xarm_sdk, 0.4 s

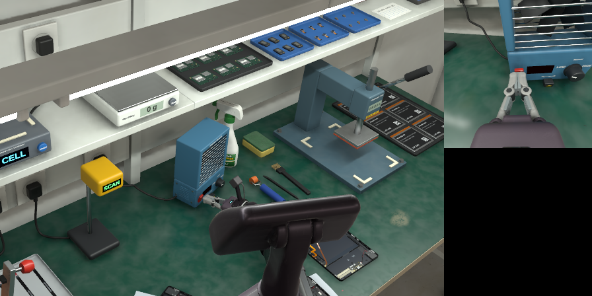R 343 743 50, -24 95 -19, 97 25 0, 0. Camera -630 -229 1260, 58 56 -60, 74 -66 10
arm.set_servo_cartesian([343.5, 742.5, 49.8, 178.7, -78.9, 105.7])
arm.set_gripper_position(0)

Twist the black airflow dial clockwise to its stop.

arm.set_servo_cartesian([351.9, 731.9, 49.2, 168.7, -78.2, 115.6])
arm.set_gripper_position(419)
